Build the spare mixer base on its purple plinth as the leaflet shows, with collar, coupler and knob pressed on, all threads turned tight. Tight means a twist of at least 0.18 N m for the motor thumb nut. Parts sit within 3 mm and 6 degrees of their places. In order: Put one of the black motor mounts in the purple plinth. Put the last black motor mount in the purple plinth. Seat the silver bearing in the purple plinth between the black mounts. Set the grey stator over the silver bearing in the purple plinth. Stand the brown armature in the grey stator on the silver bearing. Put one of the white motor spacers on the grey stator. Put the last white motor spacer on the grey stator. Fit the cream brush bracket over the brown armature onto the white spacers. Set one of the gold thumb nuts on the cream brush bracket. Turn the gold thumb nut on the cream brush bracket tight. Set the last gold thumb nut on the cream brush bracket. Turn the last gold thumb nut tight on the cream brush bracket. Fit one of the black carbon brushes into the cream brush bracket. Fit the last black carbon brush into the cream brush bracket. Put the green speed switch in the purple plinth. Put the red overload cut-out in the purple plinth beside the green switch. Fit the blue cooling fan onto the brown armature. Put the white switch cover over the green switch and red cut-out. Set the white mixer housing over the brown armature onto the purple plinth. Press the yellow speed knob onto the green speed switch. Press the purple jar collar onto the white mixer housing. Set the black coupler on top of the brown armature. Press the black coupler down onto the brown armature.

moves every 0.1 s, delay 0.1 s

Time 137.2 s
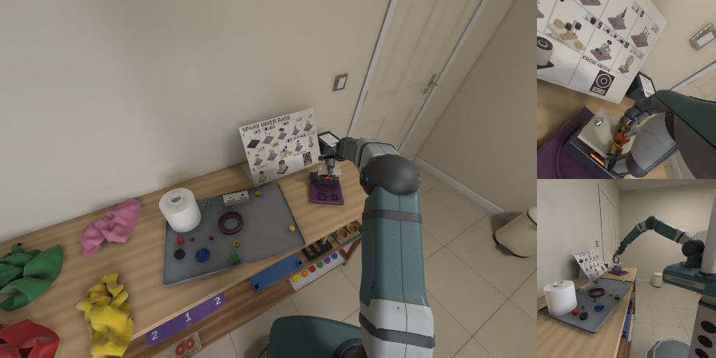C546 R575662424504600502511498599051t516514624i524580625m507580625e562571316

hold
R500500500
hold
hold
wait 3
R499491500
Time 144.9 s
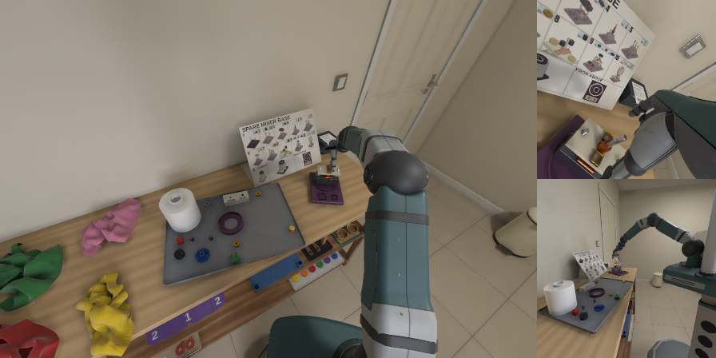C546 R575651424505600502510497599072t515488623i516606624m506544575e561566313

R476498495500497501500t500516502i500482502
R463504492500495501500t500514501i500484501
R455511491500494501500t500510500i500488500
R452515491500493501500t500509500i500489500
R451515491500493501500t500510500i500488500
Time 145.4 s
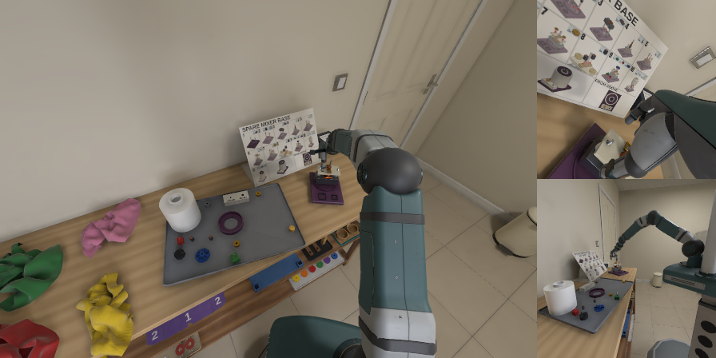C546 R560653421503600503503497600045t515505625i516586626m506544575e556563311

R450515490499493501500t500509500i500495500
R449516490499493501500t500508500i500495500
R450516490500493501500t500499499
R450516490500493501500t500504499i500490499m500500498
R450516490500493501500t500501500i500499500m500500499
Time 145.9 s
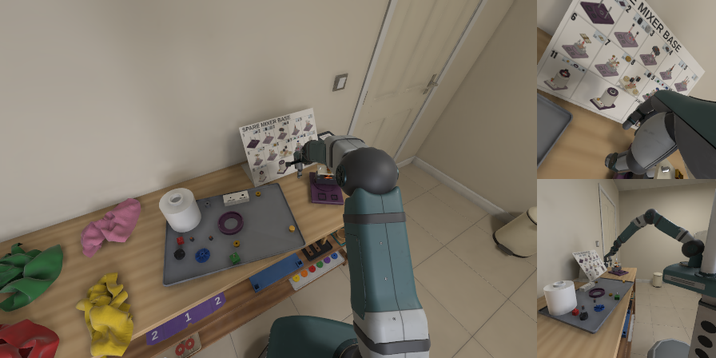C546 R537660417502600502491498600028t515517625i516575626m506544575e546564311

R450516491500492501500t500508499i500494499m500500499
R450515490499492501500t500503500i500503500m500500501
R450515490499493501500
R453516491500493501500
R457516492500494501500i499501500
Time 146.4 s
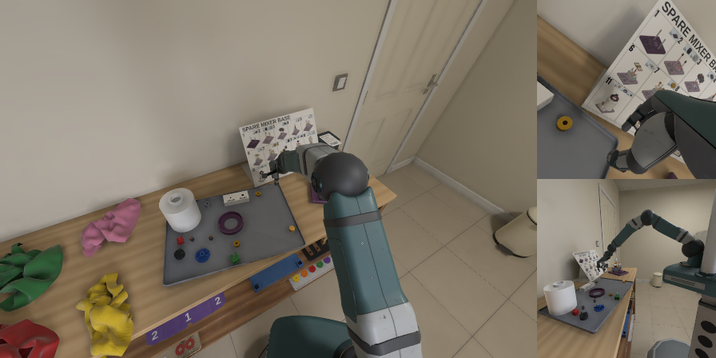C546 R508670411500600502476499597022t515521624i516572625m506544574e535568312

R467516493500495501500
R478515495
R489509497
R496503499500499500500
hold
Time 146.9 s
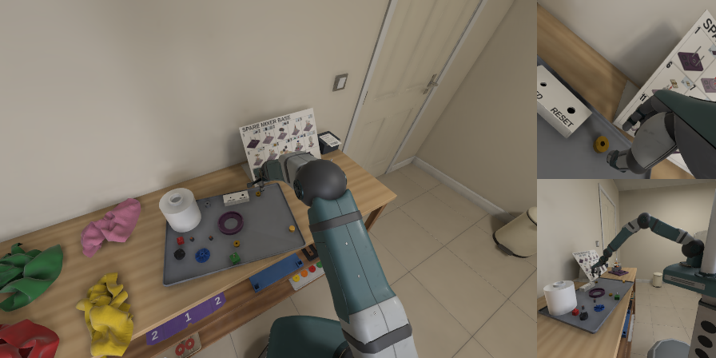C546 R493678408499600502469498595023t515520624i515573625m506544574e528573314

R500500500500500500500
R500501500
R499507499
R497513499
R496516499500499500500
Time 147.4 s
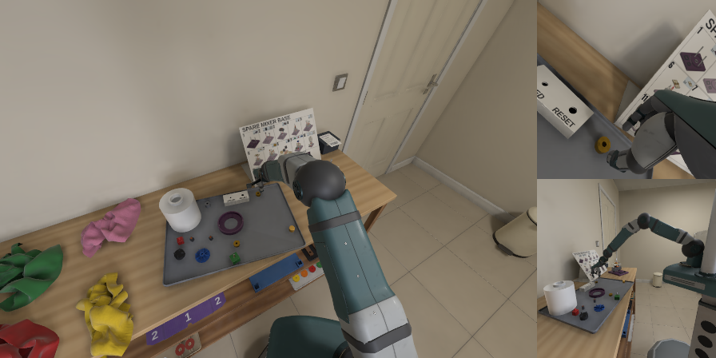C546 R492679408499600502469498595023t515520624i515573625m506544574e527574314

R497517499
R498516499
R499514500
R500508500
R500502500
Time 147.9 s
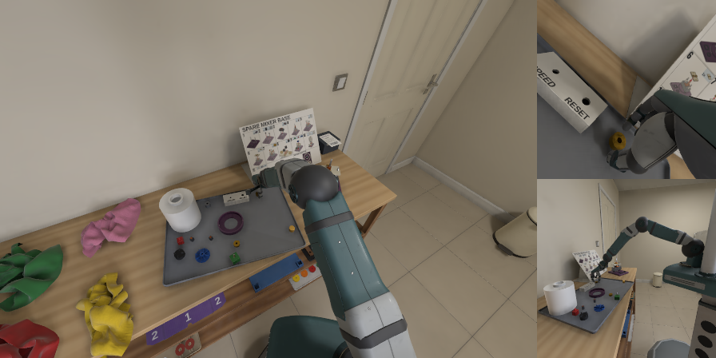C546 R491688408499600501468498595023t515520624i515573625m506544574e526579317

hold
hold
Rt500505500i500496500
hold
Rt500505500i500496500
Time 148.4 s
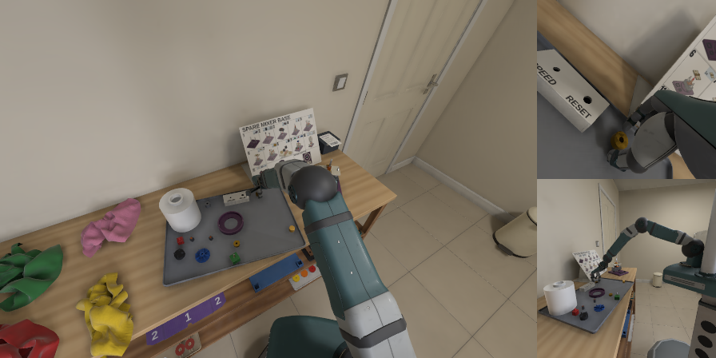C546 R491688408499600502468498595022t515521624i515572625m506544574e526579317

Rt500504500i500496500
Rt500504500i500496500
Rt500504500i500496500
Rt500504500i500496500
Rt500504500i500495500
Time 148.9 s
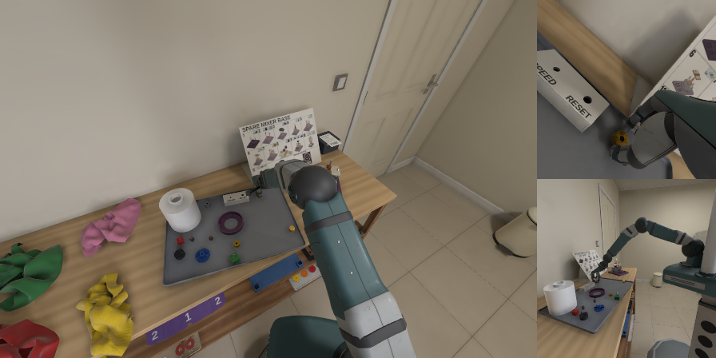C546 R491688408499600502468498595011t516529624i515566625m506544574e526579317

Rt500502499i500498499
Rt500505498i501494498m500500498
Rt500509497i501491497m500500497
Rt500510498m500500497
Ri501491498m500500497
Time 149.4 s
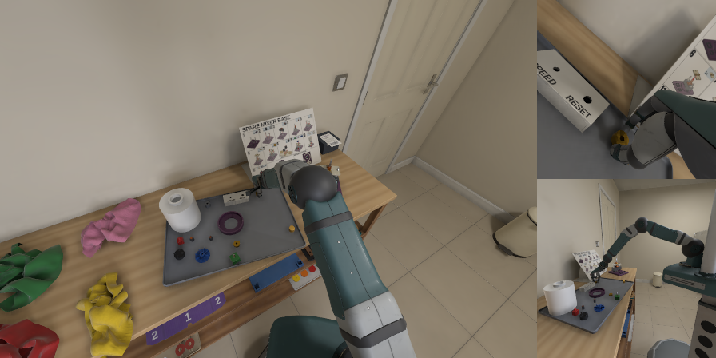C546 R491688408499600502468498595009t515530624i515564625m506544572e526579317

Rt501509498m500500497
Rm500500497
Rm500500497
hold
R502499500m500500497
R509492502500501500500
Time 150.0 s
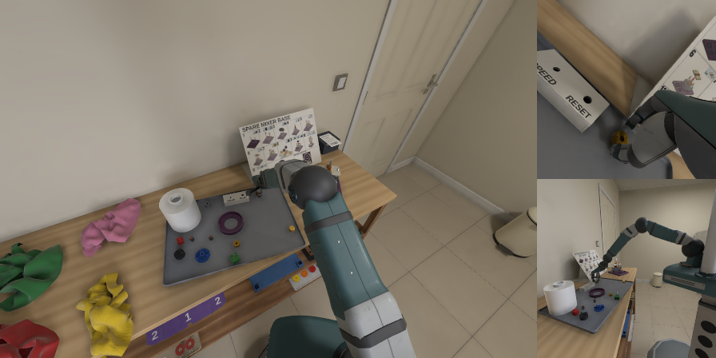C546 R491688408499600502468498595009t516530624i515564625m506544567e526579317

R517483504500503500500m500500497
R529478507500505500500
R539479509500506500500
R544480510499507500500
R545480511499508500500
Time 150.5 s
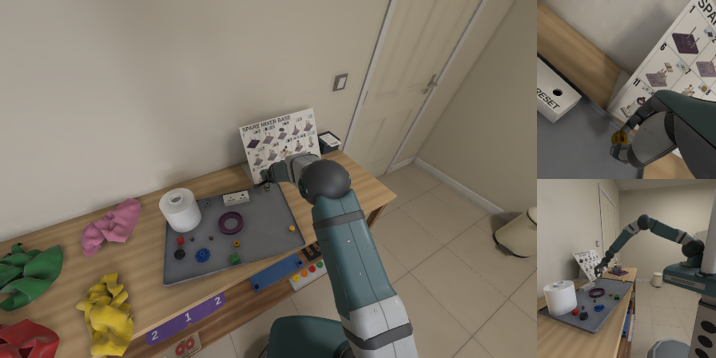C546 R502680411499600502474498597009t516530624i515564625m506544564e532574316

R545480511500508500500
R545480511500507500500
R546481510500507499500
R546480511500507500500
R546480511500507500500
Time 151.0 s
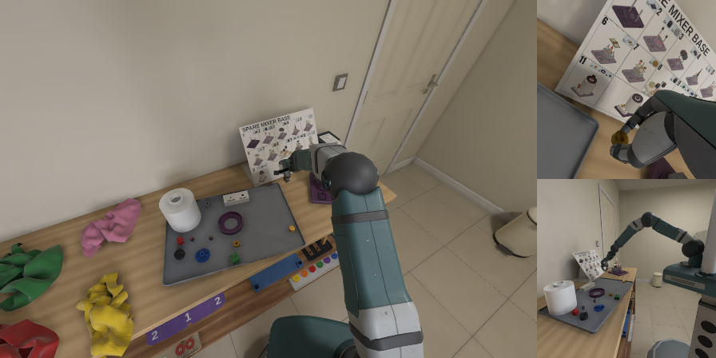C546 R526669416500600501488499599009t516530624i515564625m506544564e542568314

R546481511500507500500
R545481510499507500500
R545480510499507500500
R542482510500506500500
R538484509500505500500
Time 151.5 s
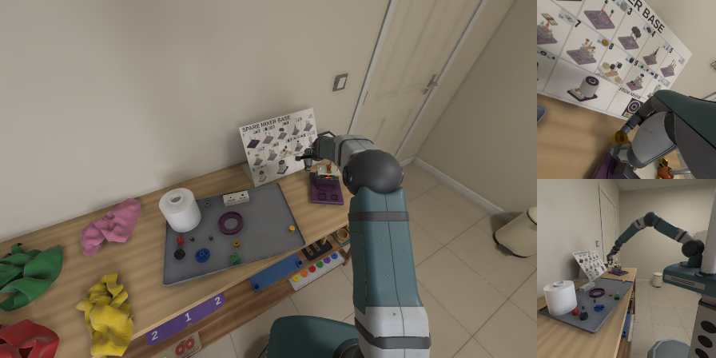C546 R550659422500600500502500600009t516530624i515564625m506544564e552567314

R530487507500504500500
R522491504500503500500
R513495502
hold
hold
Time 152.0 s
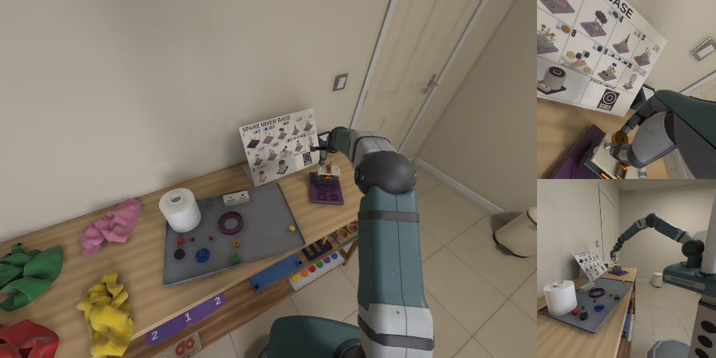C546 R564653425500600500509500600009t516530624i515564625m506544564e557568314

R500501499500500500500
hold
R500502500501501500500
R500504500501501501500
R500505500501501501500
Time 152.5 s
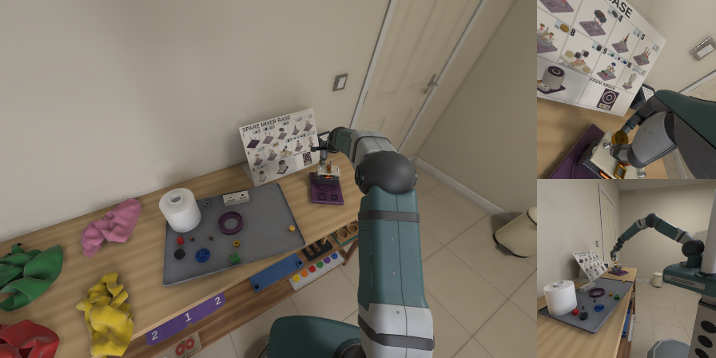C546 R564653425500600501510499600009t516530624i515564625m506544564e557568314

R500506499501501501500
R500506499
R500505500
R500504500
R500504500
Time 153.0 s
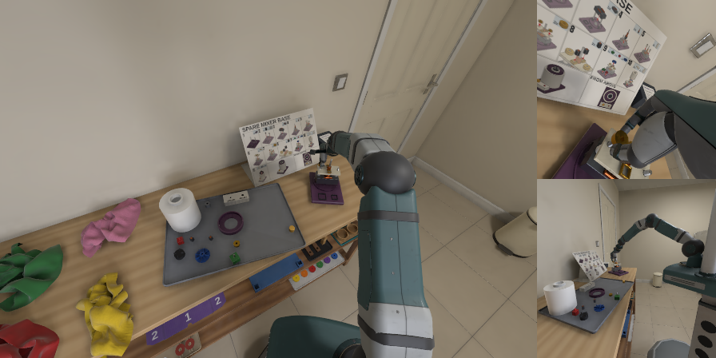C546 R564656425499600502511498599009t516530624i515564625m506544564e558568314

R500505500
R500505500
R500505500
R500504500
R500504500
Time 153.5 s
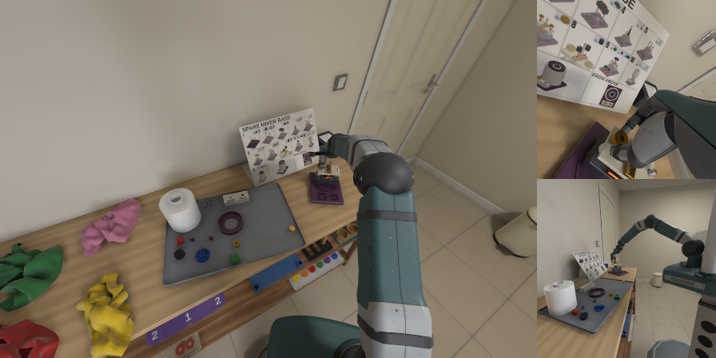C546 R564659425499600502511498599009t516530624i515564625m506544564e558569315

R500504500
hold
R500501499
hold
hold
Rt501510497m500500501
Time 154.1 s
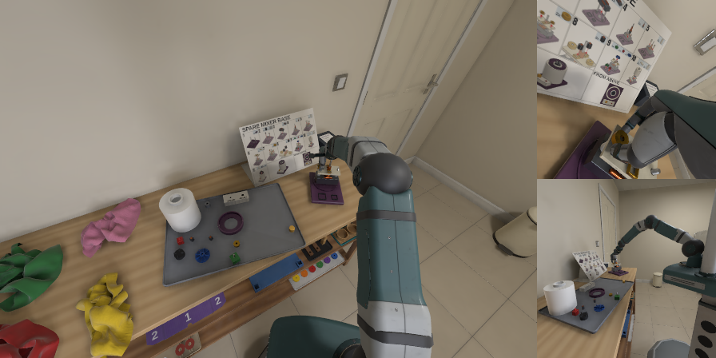C546 R564661425499600502511498599009t516531624i515565625m506544564e558570315

Rt500500499i500500499m500500502
Rt500495500i500505500m500500503
Rt496495500i504504500
Rt490499500i509500500m500500502
Rt486504500i513496500m500500502
Rt487507500i512493500
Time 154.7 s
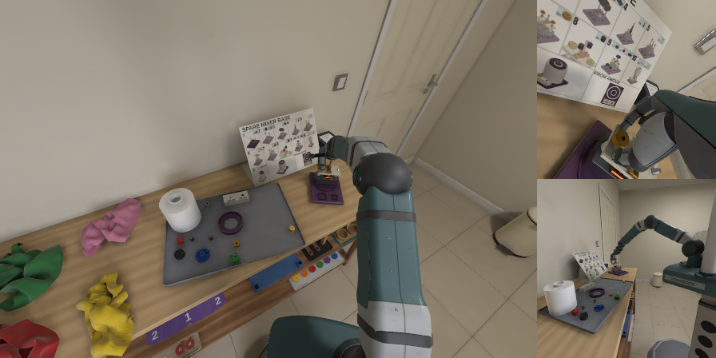C546 R564661425499600502511498599014t509527624i522568625m506544567e558570315

Rt495508500i506493500m500500502
Rt503510500i498491499
Rt509512499i494488497
Rt510507500i494491498m500500501
hold
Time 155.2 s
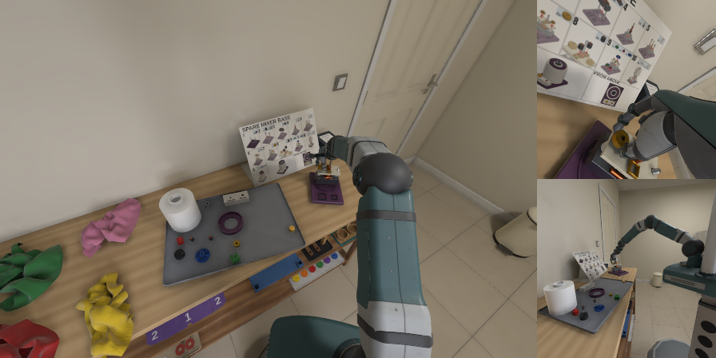C546 R564661425499600502511498599000t503537624i528559625m506544569e558570315

Rt510506499i495492497
Rt510507498i495492496
Rt511507497i494492496
Rt511508497i494491496
Rt511509497i494490497
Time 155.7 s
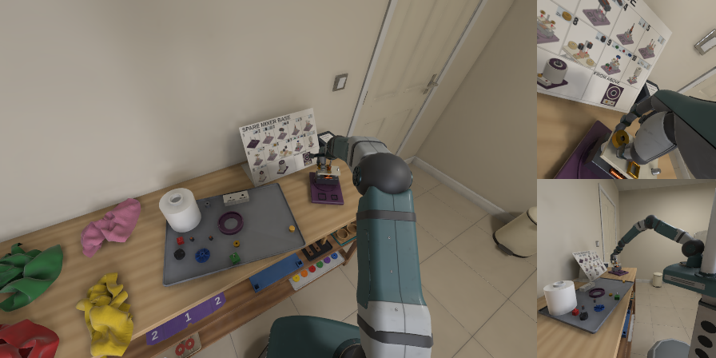C546 R564661425499600502511498599005t507533624i523563626m506544570e558570315

Rt511511496i495489496
hold
Rt504500500i497500500m500500501
Rt503497500i499502500
Rt502495500i499504500
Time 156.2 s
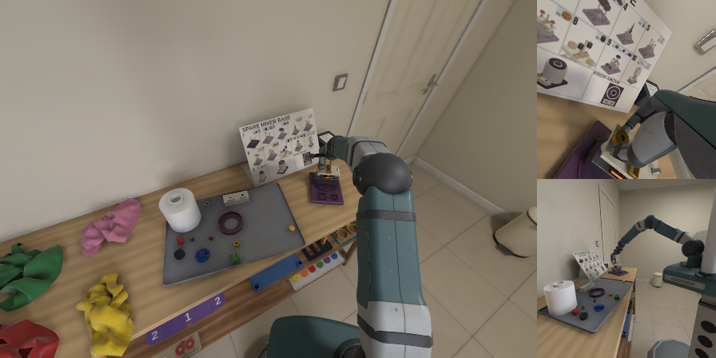C546 R564661425499600502511498599010t516530625i515566626m506544570e558570315

Rt499496499i501503499
Rt492498500i506501500
Rt486503500i512497500
Rt485507500i514494500
Rt490508500i509493500
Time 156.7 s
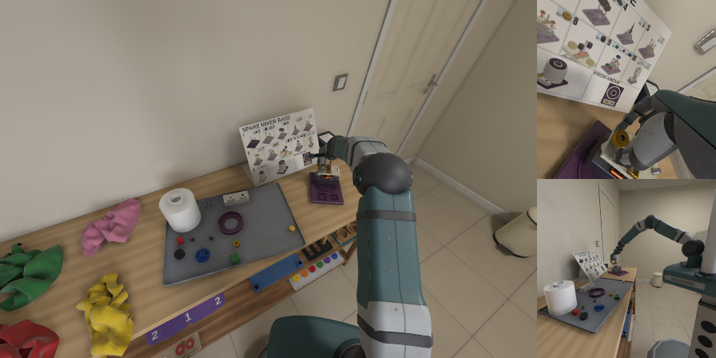C546 R564661425499600502511498599015t509527624i522568626m506544571e558570315

Rt499509500i501492499
Rt507511499i496489498
Rt510512498i494488497
Rt510507499i495491497
Ri495492497
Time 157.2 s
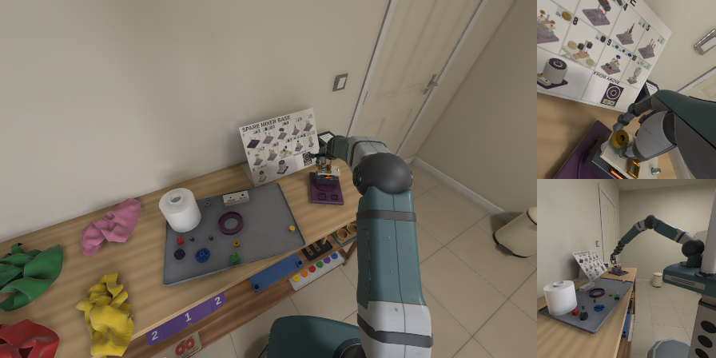C546 R564661425499600502511498599000t503536624i528560626m506544571e558570315

Rt510507499i495492497
Rt511507498i494492497
Rt512508497i494491496
Rt512509497i493491496
Rt512510496i494490496
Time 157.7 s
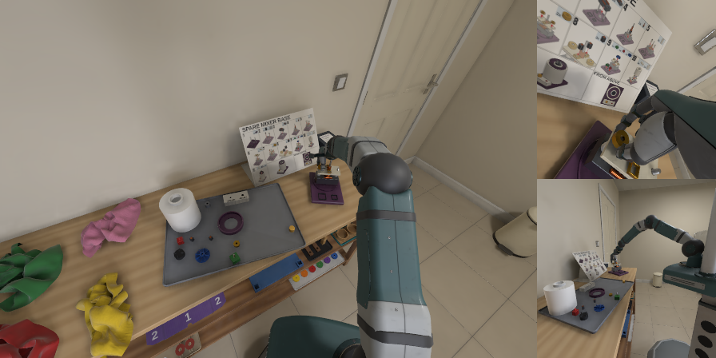C546 R564661425499600502511498599006t508532624i522563626m506544571e558570315

hold
Rt509512496
Rt504499500i498500500
Rt502496500i498504500
Rt501496500
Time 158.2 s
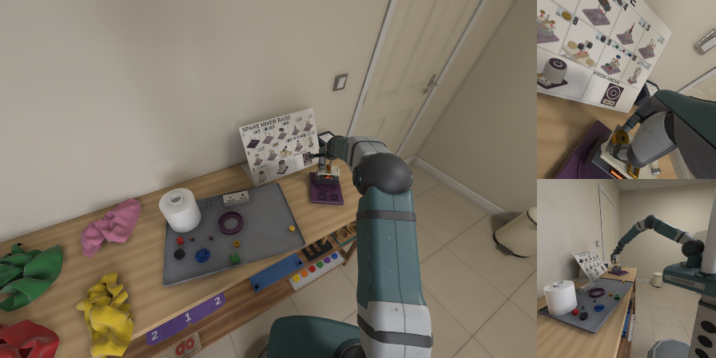C546 R564661425499600502511498599010t516530624i516566626m506544571e558570315

Rt495497500i504502500
Rt488501500i510499500
Rt484505500i514495500
Rt487507500i512493500
Rt496508499i505492499
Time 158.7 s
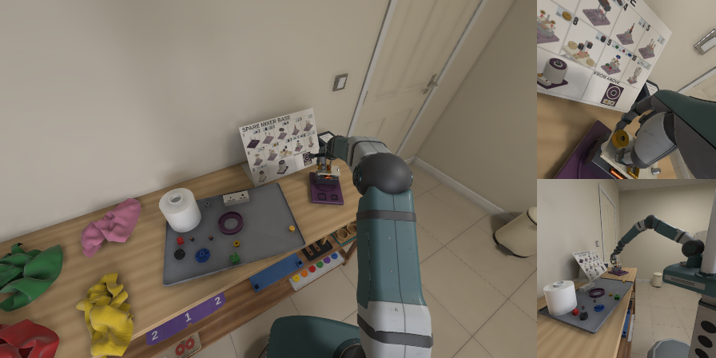C546 R564661425499600502511498599011t503529625i527566626m506544571e558570315

Rt505511499i498490498
Rt509512499i493488497
Rt510507500i494491498
Rt510507499
Ri495491496
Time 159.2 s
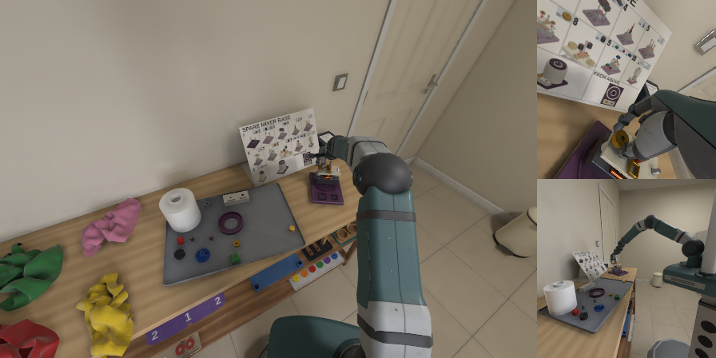C546 R564661425499600502511498599002t503536625i527560626m506544571e558570315

Rt510507498i494491496
Rt511508497i493491496
Rt512509497i494491496
R501500500t512510496i494490496
Rt511511496
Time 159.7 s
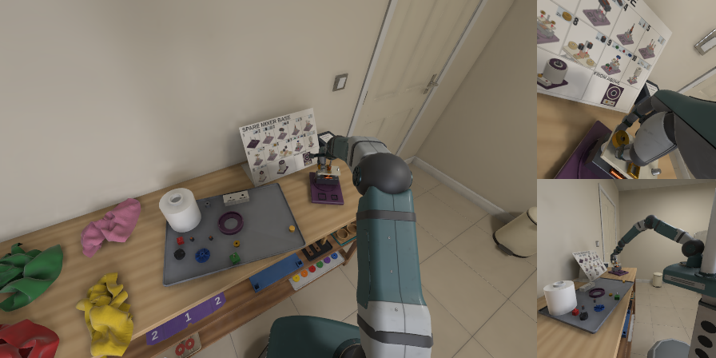C546 R564661425499600502511498599008t509532625i520564626m506544571e558570315

Rt510512496
Rt504500500i498500500
Rt502497500i499503500
Rt501496500i499504500
Rt498497500i501503500
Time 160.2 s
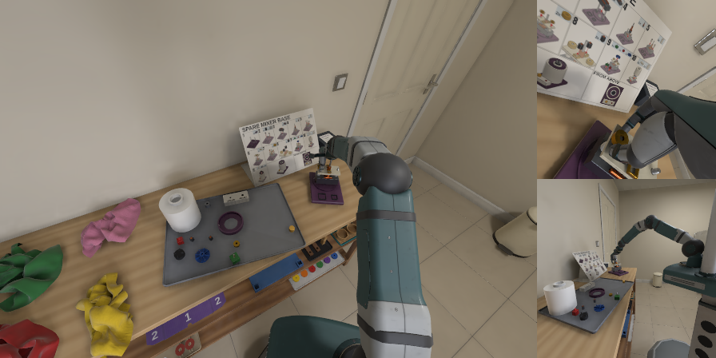C546 R564661425499600502511498599012t517529625i515567626m506544571e558570316

Rt491499500i507500500
Rt485504500i513496500
Rt485507500i514493500
Rt492508499i508493499
Rt501510499i500491498
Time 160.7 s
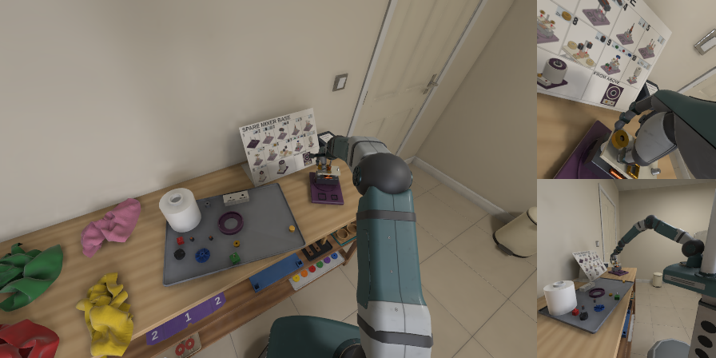C546 R564661425499600502511498599008t501531625i530564626m506544571e558570316

Rt507511499i494489498
Rt509511498i494489497
Rt510507499i495492498
Rt510506499
Rt511506499i495493497
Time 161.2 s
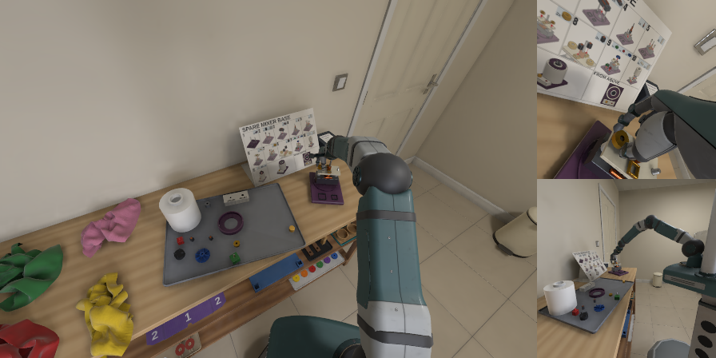C546 R564661425499600502511498599001t503536624i527559626m506544571e558570316

Rt511507498i494492497
Rt511508497i493492496
Rt511510496i493491496
Rt511511496i495490496
Ri497489497
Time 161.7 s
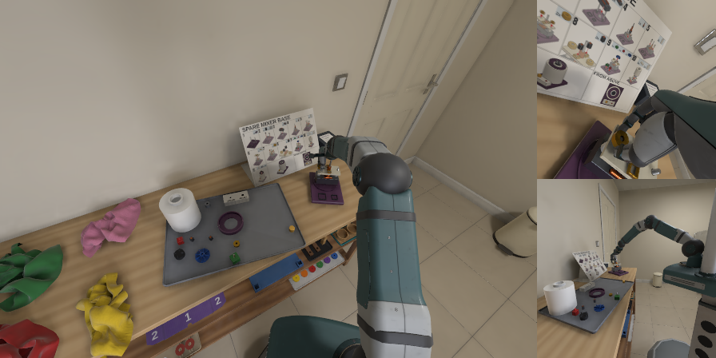C546 R564661425499600502511498599008t511531624i518564626m506544571e558570316

Rt507512496
Rt503498500i499502500
Rt501495500i499505500
Rt500495500i500504500
Rt494498500i505502500
